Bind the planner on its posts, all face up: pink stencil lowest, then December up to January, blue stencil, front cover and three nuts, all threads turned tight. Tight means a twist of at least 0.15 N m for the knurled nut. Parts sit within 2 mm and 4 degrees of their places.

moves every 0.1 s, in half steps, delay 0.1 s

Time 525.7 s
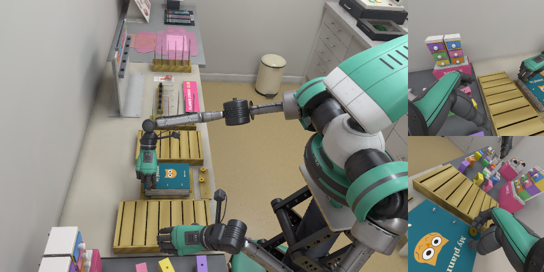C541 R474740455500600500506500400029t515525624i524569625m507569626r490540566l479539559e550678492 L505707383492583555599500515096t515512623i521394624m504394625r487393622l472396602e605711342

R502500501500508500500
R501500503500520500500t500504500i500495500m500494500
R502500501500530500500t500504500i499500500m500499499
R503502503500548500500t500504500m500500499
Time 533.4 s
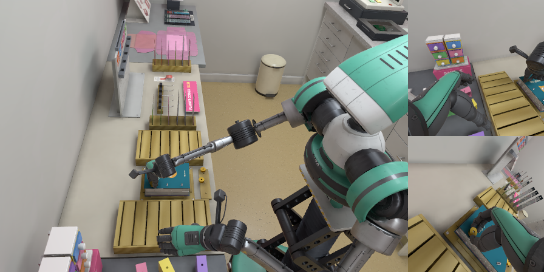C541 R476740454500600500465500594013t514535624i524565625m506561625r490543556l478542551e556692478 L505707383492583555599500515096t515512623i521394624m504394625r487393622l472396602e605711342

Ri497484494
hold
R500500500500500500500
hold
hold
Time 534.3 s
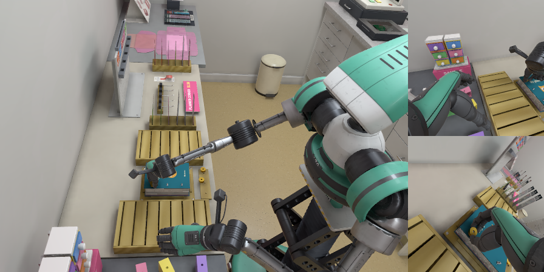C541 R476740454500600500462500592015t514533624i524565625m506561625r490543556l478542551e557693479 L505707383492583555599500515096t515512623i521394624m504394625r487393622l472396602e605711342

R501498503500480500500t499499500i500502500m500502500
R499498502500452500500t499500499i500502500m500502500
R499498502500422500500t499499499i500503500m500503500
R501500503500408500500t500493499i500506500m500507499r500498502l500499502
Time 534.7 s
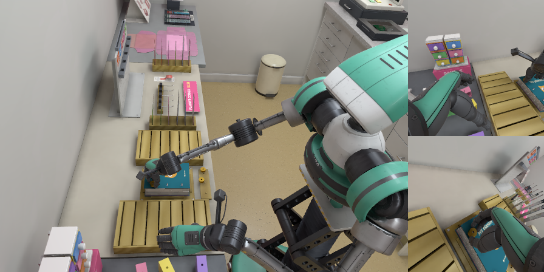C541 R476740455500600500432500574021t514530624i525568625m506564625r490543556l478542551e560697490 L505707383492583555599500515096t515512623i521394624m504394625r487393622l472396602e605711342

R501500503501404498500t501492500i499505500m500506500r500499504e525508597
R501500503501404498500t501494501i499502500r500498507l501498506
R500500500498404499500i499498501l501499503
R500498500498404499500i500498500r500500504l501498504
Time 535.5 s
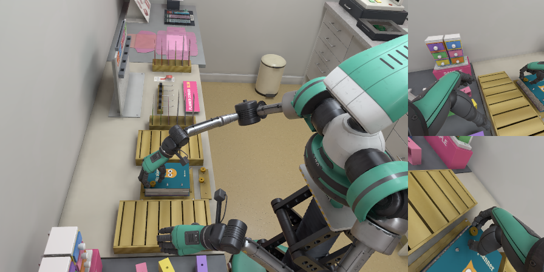C541 R476740456501600501413501451032t514523624i524570625m506570625r490541565l479539558e566694516 L505707383491583555599500515096t515512623i521394624m504394625r487393622l472396602e605711342

R496496500497406501500t501502500i500499500m500499500r500500501
R494498498496406500500i500499500
R496500499498412499500
R499498497500444500500t500499500
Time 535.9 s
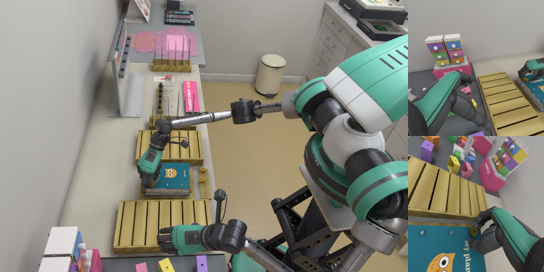C541 R475740456500600500472500404028t515526624i524569625m506568625r490540566l479539559e557687506 L505707383491583555599500515096t515512623i521394624m504394625r487393622l472396602e605711342

R501498498499480502500
hold
R501500503500500500500
hold
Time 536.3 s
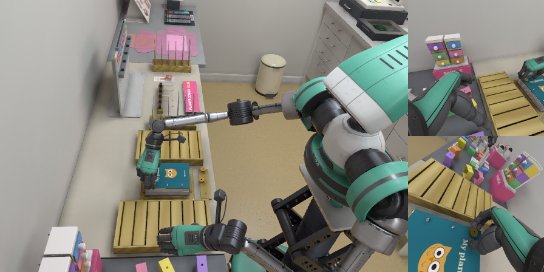C541 R475740456500600500481500402028t515525624i524568625m506568625r490540566l479539559e556686504 L505707383491583555599500515096t515512623i521394624m504394625r487393622l472396602e605711342

hold
hold
hold
R500498500500504500500t500505500i500496500m500495500
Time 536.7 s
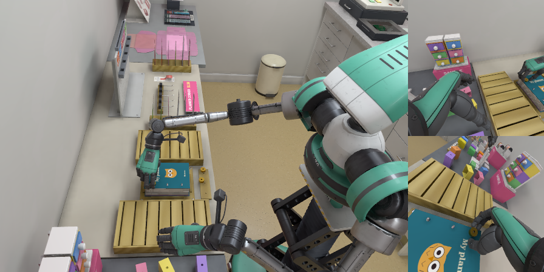C541 R475740455500600500481500402028t515525624i524568625m506568625r490540566l479539559e555686504 L505707383492583555599500515096t515512623i521394624m504394625r487393622l472396602e605711342

R500500500500512500500
R500500500500520500500i500496500m500495500
R502500501500530500500t500504500i500501500m500495500
R502500501500540500500t500504500m501500500
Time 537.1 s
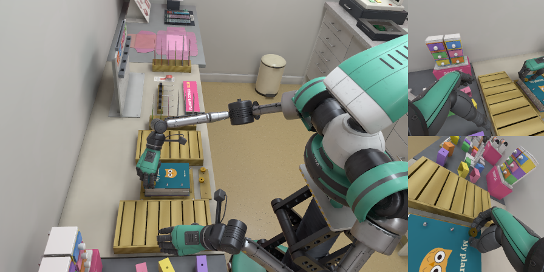C541 R475740455500600500467500406019t515530624i524565625m506563626r490541566l479539559e558688508 L505707383492583555599500515096t515512623i521394624m504394625r487393622l472396602e605711342

R501500503500552500500t500499500i500499500m500499500
R504500501500558500500t501512496i499492498m500492496r500500499l500500499
R504500500500560500500t503525490i498485496m499485494r500500497l501500497e521506534
R502500501500560500500t504534484i497481493m499481491
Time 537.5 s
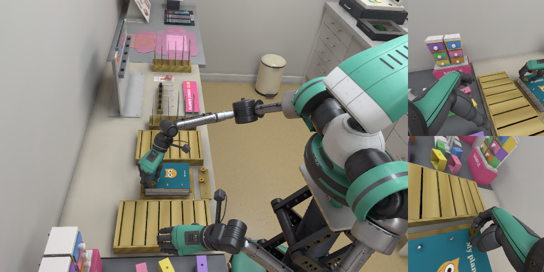C541 R475740455500600500436500423016t515533624i524565625m506563625r490541566l479539559e562691514 L505707383492583555599500515096t515512623i521394624m504394625r487393622l472396602e605711342

R502500501500560500500r500500497
R503498499500560500500r500500497l501500498
R503498499500560500500i497482494l500500498
R501498498500546500500r500500497l500500498
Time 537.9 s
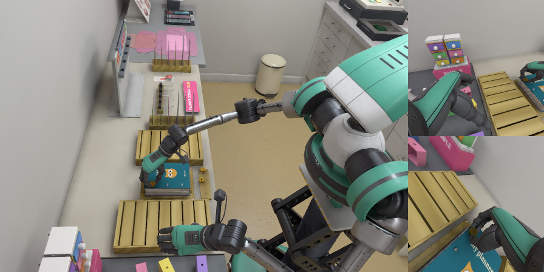C541 R475740455500600500409500459014t515534623i524564625m506562625r490540562l479539556e565693517 L505707383492583555599500515096t515512623i521394624m504394625r487393622l472396602e605711342

R500498500500522500500r500500497l500500498
R500498500500506500500t503529487i497483494m499485493l500501498
Rt502522491i498487496m499488495r500501497l500501498
hold
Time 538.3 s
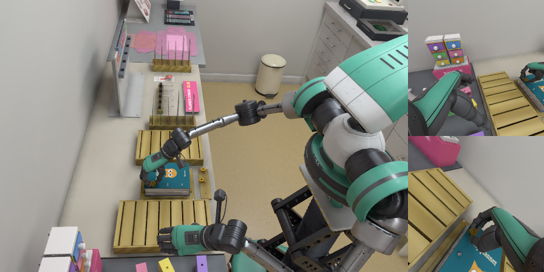C541 R475740455500600500404500474014t515534624i524564625m506561625r490540558l479540553e566694515 L505707383492583555599500515096t515512623i521394624m504394625r487393622l472396602e605711342

Rl500501499
Rr499501499l500501499
hold
R501498498
Ri497486495r500501499l500501499
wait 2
R501498498500514500500
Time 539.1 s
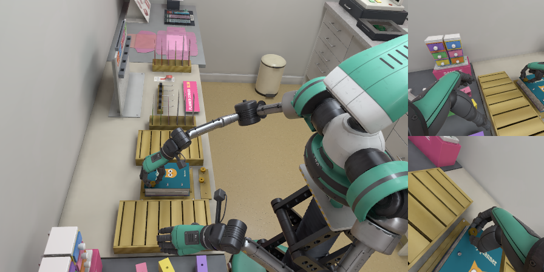C541 R475740455500600500404500474014t515533623i525564625m505561625r490542556l478542550e566694515 L505707383492583555599500515096t515512623i521394624m504394625r487393622l472396602e605711342

R501498498500538500500
R501498498500554500500
R501498498502560501500t504526489i497485495m500487494r500501500
R501498498502560501500t505530487i496483494m500486493
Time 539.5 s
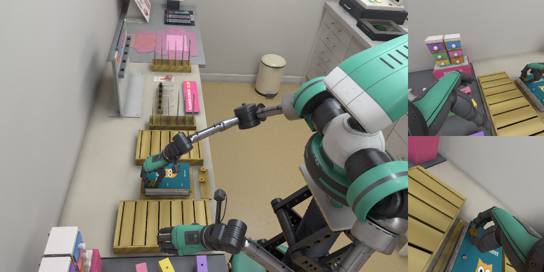C541 R475740455500600500400500508014t514533623i525563625m505561625r490543556l478542550e565697510 L505707383492583555599500515096t515512623i521394624m504394625r487393622l472396602e605711342

R501498498500560500500t505533485i496482493m500484492
R501498498500562500500
R501498498502562501500
R501498498502560501500e480492445
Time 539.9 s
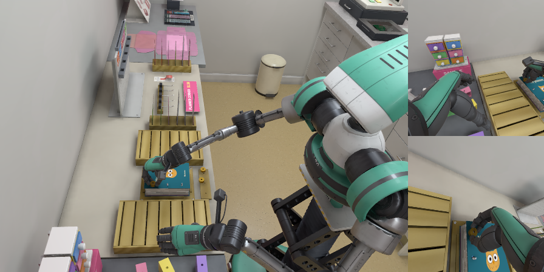C541 R476740455500600500414500551013t514534623i524564625m506561625r490543556l478542550e562698499 L505707383492583555599500515096t515512623i521394624m504394625r487393622l472396602e605711342

R500498500500560500500
R500496500500548500500
Rt505526489i497484494m500487494
R500498500500506500500t505522491i497486495m500489495
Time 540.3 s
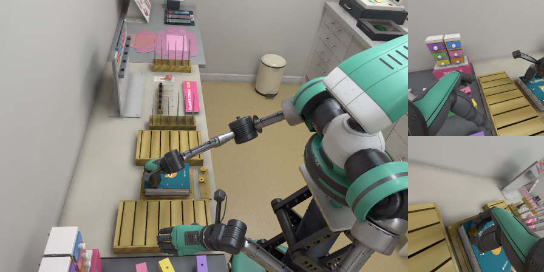C541 R476740454500600500435500576014t514534623i524564625m506561625r490543556l478542550e559696490 L505707383492583555599500515096t515512623i521394624m504394625r487393622l472396602e605711342

hold
hold
R500498500500494500500t502512497i499493498m500494498
R500498500500490500500t499500500i500499500m500500501
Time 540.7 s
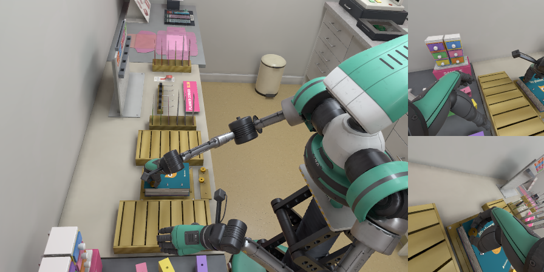C541 R476740454500600500435500576014t514533623i524564625m506561625r490543556l478542550e559696489 L505707383491583555599500515096t515512623i521394624m504394625r487393622l472396602e605711342

R502498501500486500500t499499500i500501500m500501500
R502498501500478500500i500502500m500502500
R500498500500448500500t500499499i500502499m500502499
R499498502500418500500t500498500i500502500m500502500
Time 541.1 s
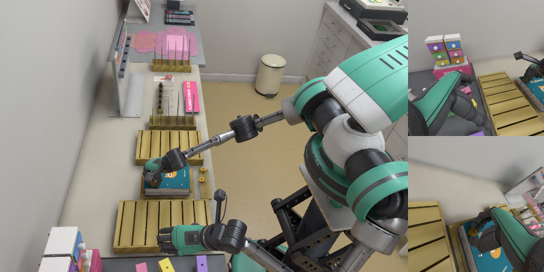C541 R475740454500600500419500559019t514531624i524566625m506564626r490543556l478542550e561698496 L505707383492583555599500515096t515512623i521394624m504394625r487393622l472396602e605711342

R500498504500404500500t500492500i500506500m500507499r500498504l500498503e522494590
R501498503500400500500t501492500i499504500m501507499r500499503l500499503
R501500503499398497500t501495500i499502500m501504499r500498507l501498506
R499500502499400497500m501501500r500500504
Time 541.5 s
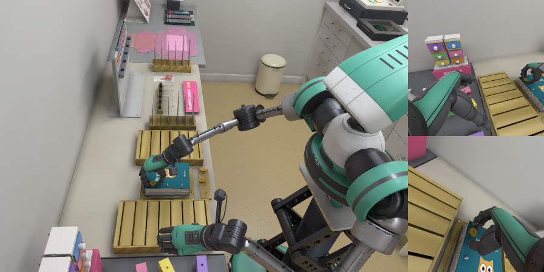C541 R476740455501600501401501489032t514523624i524571625m506571625r490542560l478540554e565695513 L505707383491583555599500515096t515512623i521394624m504394625r487393622l472396602e605711342

R497498503498402499500r500500504l500500502
R497498503497404501500t500502501i500498500m500499501r500499504l500499504e485468516
R497498503496406499500t501506499i500497499m500498499r500499503l500499503
R495496502498408499500t500500501i500499500m500499500
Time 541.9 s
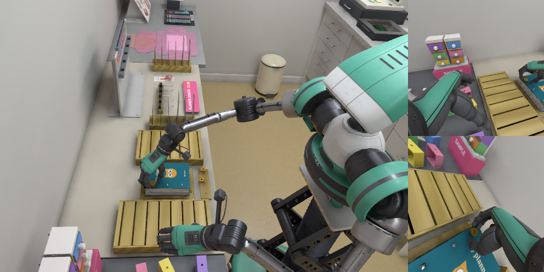C541 R475740456500600501433501426029t515525624i524569625m507570625r490540565l478539559e562689516 L505707383491583555599500515096t515512623i521394624m504394625r487393622l472396602e605711342

R496498499498412499500t501507499i500497500m500496499
R496500499498416499500t500498501i500502501m500501501
R499500497498428499500i500501500m500500501
R501498498499460502500i500501500
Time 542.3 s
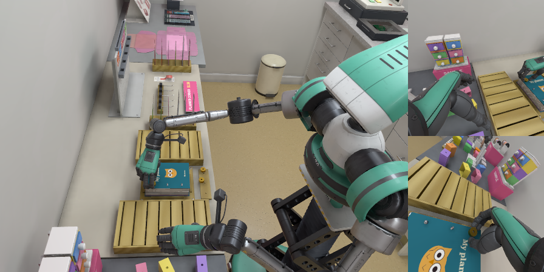C541 R474740455500600500488500401027t515527624i524569625m507569625r490540566l478539559e553683501 L505707383491583555599500515096t515512623i521394624m504394625r487393622l472396602e605711342

hold
hold
R499500502500500500500
hold
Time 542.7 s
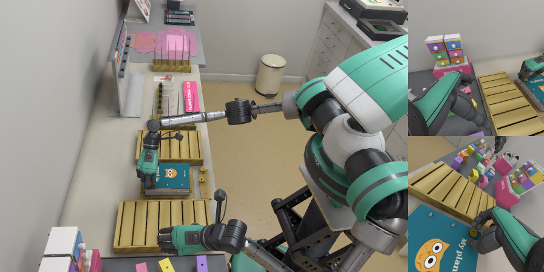C541 R475740455500600500493500400029t515525625i524569625m507569626r490540566l478539559e553682500 L505707383491583555599500515096t515512623i521394624m504394625r487393622l472396602e605711342

hold
R500498500500502500500t500505500i500496500m500495500
R501498503500510500500t500506500i500495500m500494500
R501500503500518500500t500506500i500495500m500494500
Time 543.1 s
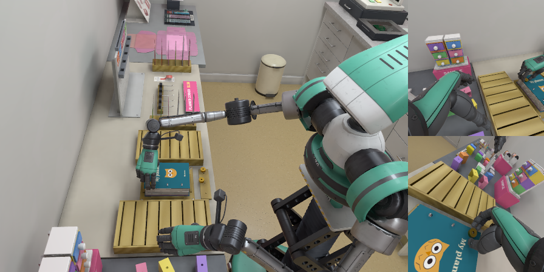C541 R474740455500600500490500400022t515529625i524566625m507565626r490540566l478539559e553683501 L505707383492583555599500515096t515512623i521394624m504394625r487393622l472396602e605711342

R501500503500526500500t500505500i500495500m500494500e516512538
R501500503500536500500i500500499m500499500
R504502501500546500500t501511497i499495498m499494497l501501499
R503502503500554500500t503524490i498488496m499487493r500500497l501501498
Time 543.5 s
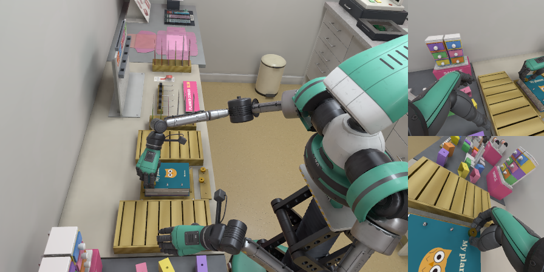C541 R474740455500600500465500406017t514532625i524565625m507563626r490540566l478539559e558686510 L505707383492583555599500515096t515512623i521394624m504394625r487393622l472396602e605711342

R504500501500558500500t506535483i497481494m499481490l501500497
R504500500500558500500i497480493r500500497l501500497
R504500500500556500500i496480493m499481491r500500497
R503500499500556500500r500500497l500500498
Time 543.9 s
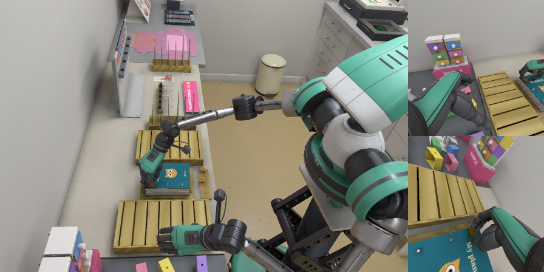C541 R475740456500600500429500430013t512535624i525564625m508562625r490540562l479539556e563689518 L505707383492583555599500515096t515512623i521394624m504394625r487393622l472396602e605711342

R503500499500558500500t509532484i496481493r500500497l500500498
R503500499500558500500
R503500499501558498500t510533484r500501497l500501498
R501500498503558499500
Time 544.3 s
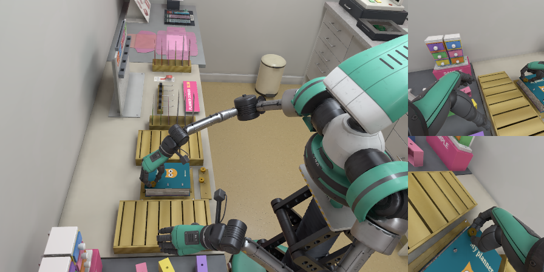C541 R475740456500600500406500466013t512534624i524564625m509562625r491540559l479540554e564691518 L505707383492583555599500515096t515512623i521394624m504394625r487393622l472396602e605711342

R501500496502556501500
R501500496500550500500t511534483m496481490r499501498l500501498e491506477
R501498498500530500500
hold
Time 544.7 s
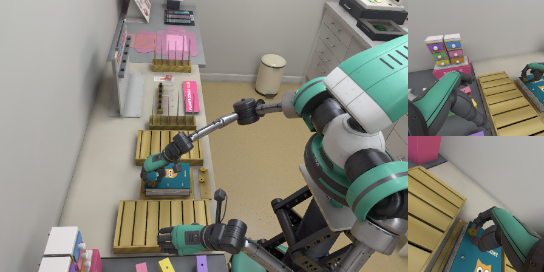C541 R475740455499600500400499499013t513534624i524564625m508561625r490542556l478541551e563692515 L505707383492583555599500515096t515512623i521394624m504394625r487393622l472396602e605711342

Rt510531486i498483494m497484492r500502499l500501499
R501500498501500498500t510534483i497481493m497483491
R501500498501498498500t506523491i498487496m498489495r500501500
R499500497501494498500t501506498i499497499m501499499r500499500l500499500
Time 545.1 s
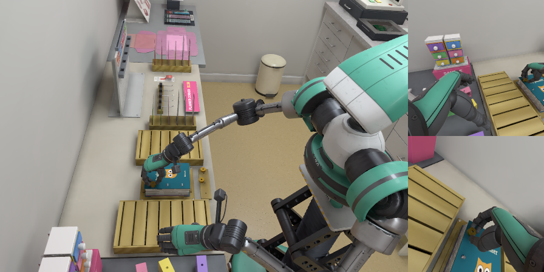C541 R476740456500600501400500499011t516534624i524565626m506555623r490543556l478542550e563692514 L505707383491583555599500515096t515512623i521394624m504394625r487393622l472396602e605711342

R499500497500490500500t498499500i499500499m502506502l500499501
R499502497500486500500t498498500m502507502r500499500
R501502498498474499500t498498500i499501500m502507502
R501502498499446497500t499498500i500501500m501505501
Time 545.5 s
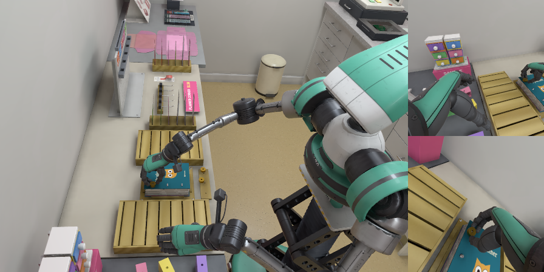C541 R475740455500600500401500487018t514531624i523567625m508562625r490542556l478541551e564692516 L505707383492583555599500515096t515512623i521394624m504394625r487393622l472396602e605711342

R500500500501420498500t500492500i500506500m500508500r500499502l501500501
R500498500500410500500i500507500m499509500r500499506l501499504
R499498504498412499500t501496500i500504500m499505500l501499503
R497498503498412499500i500499500m499501500l501499505
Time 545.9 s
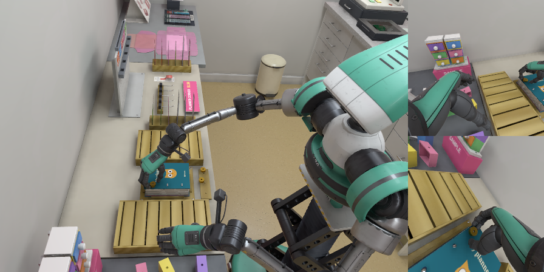C541 R475740455500600501428501431033t514524624i524573625m507571625r490541561l478540554e562688518 L505707383491583555599500515096t515512623i521394624m504394625r487393622l472396602e605711342

R496498500500412500500i500496500m499498500r500500502l500499504
R496498499499414502500i500496500r500500502l500499504
R497498497498418499500r500500502l500500502
R499498497498442499500r500500502l501500502
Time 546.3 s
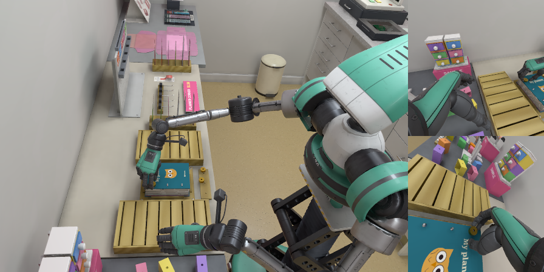C541 R474740455500600500483500401029t515525624i524570626m506569625r490541564l478539559e554684504 L505707383491583555599500515096t515512623i521394624m504394625r487393622l472396602e605711342

Rr500500502
hold
R502500505502500501500
hold
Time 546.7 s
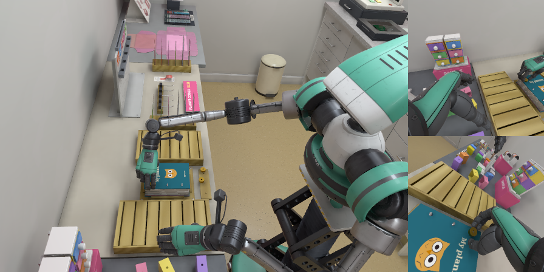C541 R474740455500600500494500400029t515525624i524569625m506569625r490541565l479539560e552682500 L505707383491583555599500515096t515512623i521394624m504394625r487393622l472396602e605711342

R500502500
hold
Ri500498500m500499500
R500498500500506500500t500504500i500495500m500495500
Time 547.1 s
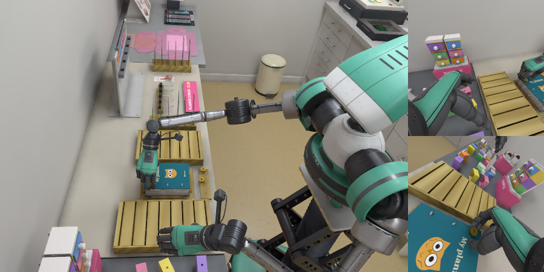C541 R474740455500600500494500400029t515525624i524569625m506569625r490541565l479539560e552682500 L505707383492583555599500515096t515512623i521394624m504394625r487393622l472396602e605711342

R501498498500514500500i500495500
R501500498500522500500t500504500i500499500m500495500
R502500501500532500500t500504500m500495500
R502500501500540500500m500495500
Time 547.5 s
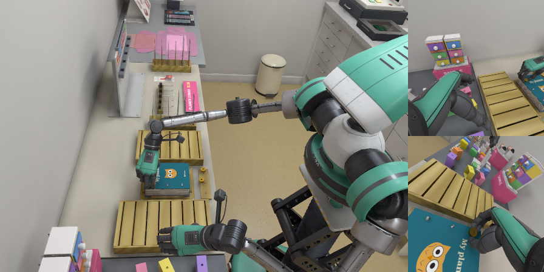C541 R474740455500600500477501403020t515530624i524567626m506564625r490541565l479539560e555685506 L505707383492583555599500515096t515512623i521394624m504394625r487393622l472396602e605711342

R504500501499546502500t500503500m500501500e526512550
R504500501499550502500t500501500i500498500m500498499
R504500501500550500500t502514495i499491497m500491496r500500499l500500498
R502502501500550500500t503527489i498484495m499484493r500500497l500500497
